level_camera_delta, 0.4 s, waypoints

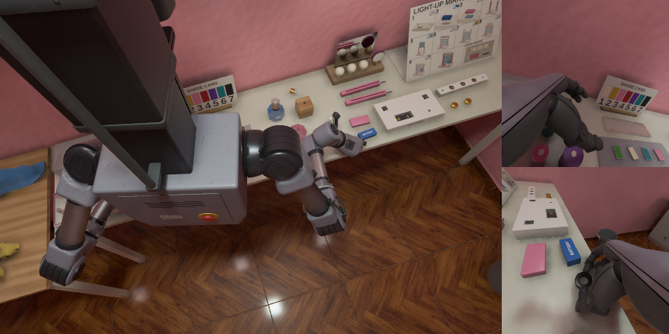R 306 1149 645, 11 89 44, 93 7 -37, 15, tips 15 25 108, 23 66 109, 5 44 70, -11 40 61, -27 38 56. L -465 1006 622, 71 57 41, 50 0 -87, 80, tips 15 1 124, 25 -94 126, 5 -95 125, -11 -40 66, -27 -38 60. Base. Camera 1148, -8 90 43, 100 9 0

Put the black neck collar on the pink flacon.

R487450503500492500486t502507498i500492497m500500496r500501496l500500497 L500500500500500500501t500500500i500500500m500500500r500500500l500501500 B500500500
